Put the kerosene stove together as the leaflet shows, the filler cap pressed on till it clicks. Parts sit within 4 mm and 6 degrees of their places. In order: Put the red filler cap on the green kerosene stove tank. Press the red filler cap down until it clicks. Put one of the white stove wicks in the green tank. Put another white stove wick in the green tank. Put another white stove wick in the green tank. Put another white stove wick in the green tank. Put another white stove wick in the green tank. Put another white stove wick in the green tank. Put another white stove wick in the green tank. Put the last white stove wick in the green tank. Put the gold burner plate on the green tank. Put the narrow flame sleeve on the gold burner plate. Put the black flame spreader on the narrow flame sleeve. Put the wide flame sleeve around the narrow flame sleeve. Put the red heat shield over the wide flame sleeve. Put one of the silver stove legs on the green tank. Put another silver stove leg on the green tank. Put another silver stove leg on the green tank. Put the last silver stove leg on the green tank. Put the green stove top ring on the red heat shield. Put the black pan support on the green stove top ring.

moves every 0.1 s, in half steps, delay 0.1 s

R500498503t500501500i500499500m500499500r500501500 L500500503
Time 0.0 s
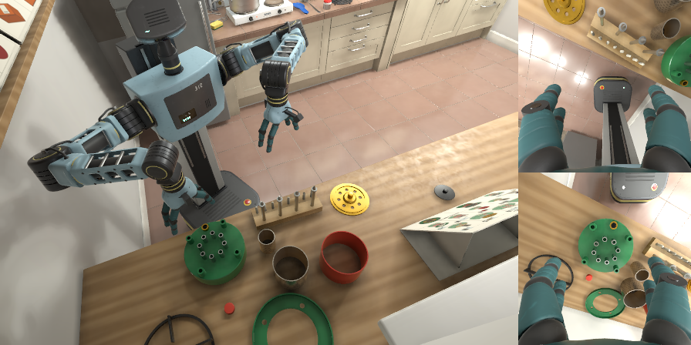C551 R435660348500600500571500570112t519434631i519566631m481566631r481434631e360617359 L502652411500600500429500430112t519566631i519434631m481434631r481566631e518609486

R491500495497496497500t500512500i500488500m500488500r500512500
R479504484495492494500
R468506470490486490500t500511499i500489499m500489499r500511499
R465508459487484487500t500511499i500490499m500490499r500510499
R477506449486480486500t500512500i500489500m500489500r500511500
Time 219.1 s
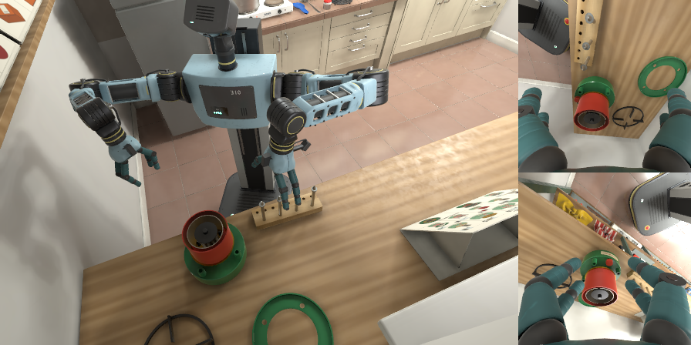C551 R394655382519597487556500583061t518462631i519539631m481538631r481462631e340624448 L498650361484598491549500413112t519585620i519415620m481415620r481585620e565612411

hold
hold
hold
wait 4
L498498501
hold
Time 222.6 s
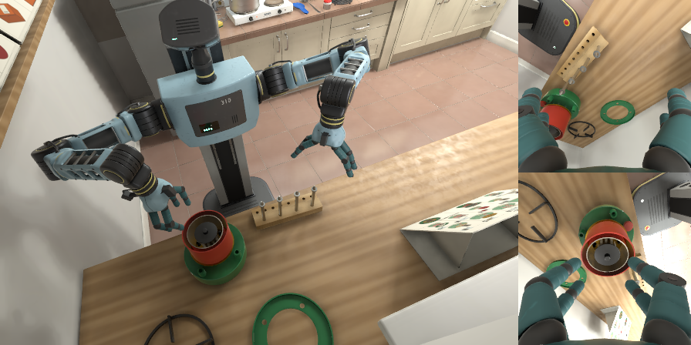C551 R429655343523597498507500600061t518462631i519539631m481538631r481462631e349624373 L532651378491598484587500451112t519585620i519415620m481415620r481585620e565614457

R530510525499482496500t500512500i500488500m500488500r500512500
R554520539501468494500t500512500i500488500m500488500r500512500
R573526552501456492500t500511500i500489500m500489500r500511500
R590534564502446490500t500504500i500493499m500493499r500506499
R601538570503438487500t500503500i500496500m500496500r500504500
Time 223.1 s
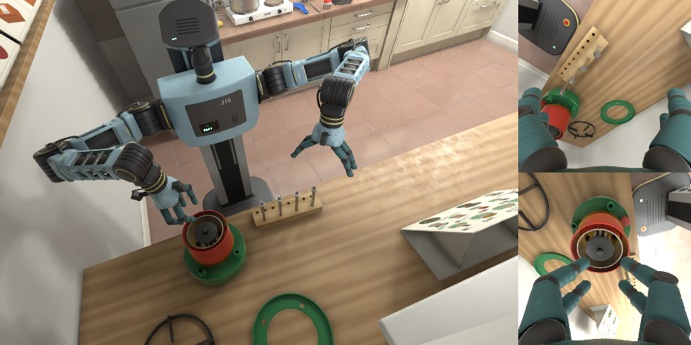C551 R437658349526597502490500600035t518475631i519526631m481526631r481474631e354625370 L532651378491598484587500451112t519585620i519415620m481415620r481585620e565614457

R609542574504436486500t500505499i500492498m500492498r500507498
R613546573504434486500t501500500i500500501m500499500r500500501e584512458
R616550574507432487500t500500501i500501501r500499501e593516459
R615552572507432487500i500502501m500503501r500498501
R615554569507432487500
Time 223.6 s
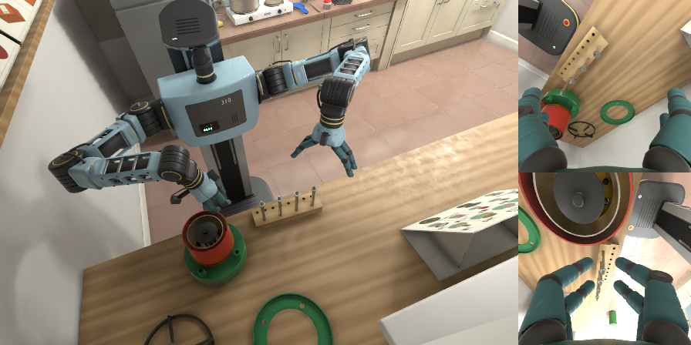C551 R457666361528595516452499588029t519477631i519522631m481521631r481477631e366626363 L532651378491598484587499451112t519585620i519415620m481415620r481585620e565614457

R614556565508436488500
R605558557508440488500
R593556546508448491500
R572548532507460492500
R553538521503470495500
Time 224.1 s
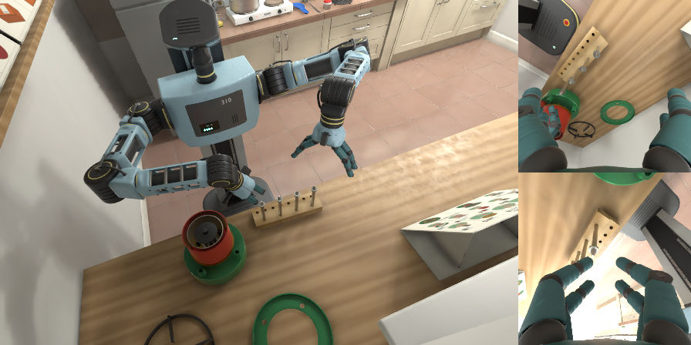C551 R480678374523591535418499557029t518477632i519523631m481523631r481477631e393634358 L532651378491598484587500451112t519585620i519415620m481415620r481585620e565614457

R531524513502482496500
R513514507
hold
hold
hold
